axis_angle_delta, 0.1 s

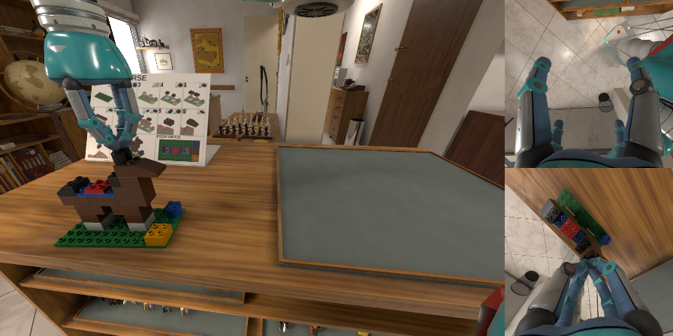R 477 -37 1008, 1 1 -100, -59 -81 -1, 0, tips 0 -5 124, 7 0 124, 0 7 123, -8 0 124. L 305 326 1308, 0 0 -100, 0 -100 0, 126, tips 0 73 123, 73 0 123, 0 -73 123, -73 0 123. Base. Head -35 28. Camera 150 -53 1093, 72 -51 -46, -58 -82 0

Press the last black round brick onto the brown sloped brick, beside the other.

right position: 0.0 0.1 -1.0; rotation: 0.10 0.97 0.23 0.3; thumb: 0.0 0.5 -0.4; index: -0.9 0.0 -0.4; middle: 0.0 -0.6 -0.3; ring: 0.7 0.0 -0.4
left position: 0.1 0.0 0.0; rotation: -0.13 0.99 0.05 0.1
base: 0.0 0.0 0.0
head: 0.1 0.0
